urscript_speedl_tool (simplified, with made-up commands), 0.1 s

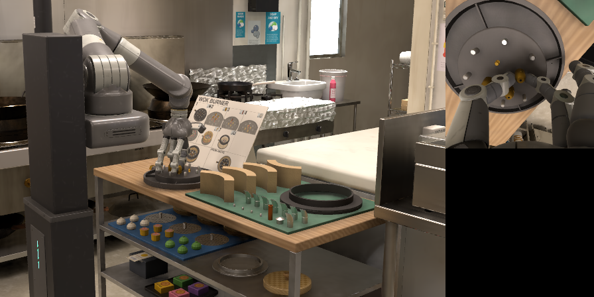R -156 564 2333, -2 100 -5, -40 -5 -92, 15, tips 0 -19 176, 30 94 176, 0 19 178, -30 95 177. Camera 632, 0 21 98, 100 -1 0

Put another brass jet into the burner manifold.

speedl(in_tool([0.005, 0.001, 0.001, -0.01, -0.07, 1.36]), a=5)
rq_move(253)
set_thumb([0.000, -0.050, 0.020])
set_index([0.000, 0.000, 0.000])
set_middle([0.000, 0.070, 0.030])
set_ring([0.000, 0.000, 0.000])
